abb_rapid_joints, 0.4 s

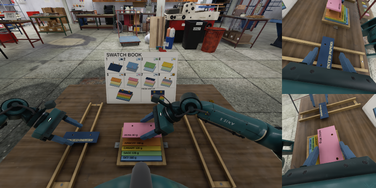R joints 52 43 -64 119 -96 59 -26, 375 -11 79, 0 72 -70, 100 0 0, 67. L joints 19 78 -32 108 -59 69 -79, 365 278 56, -2 -72 -69, -100 2 1, 70. Torso joints 399. Base. Head 0 39. Camera 115 0 478, 77 0 -64, 0 -100 0
T_ROB_R: MoveAbsJ [52.2,43.0,-64.1,119.1,-95.9,58.9,-26.2], vmax, fine, tool0;
T_ROB_R: g_MoveTo 66.8;
T_ROB_L: MoveAbsJ [19.2,77.8,-32.1,107.6,-59.1,68.5,-79.2], vmax, fine, tool0;
T_ROB_L: g_MoveTo 69.9;
Set_torso [399.2];
Set_base [0.0,0.0,0.0];
Set_head [0.0,39.5];

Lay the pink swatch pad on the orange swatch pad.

T_ROB_R: MoveAbsJ [51.6,42.7,-64.4,118.9,-96.4,58.4,-26.4], vmax, fine, tool0;
T_ROB_R: g_MoveTo 56.0;
T_ROB_L: MoveAbsJ [19.3,77.7,-32.2,107.4,-59.3,68.6,-79.2], vmax, fine, tool0;
Set_base [-0.1,0.1,0.0];
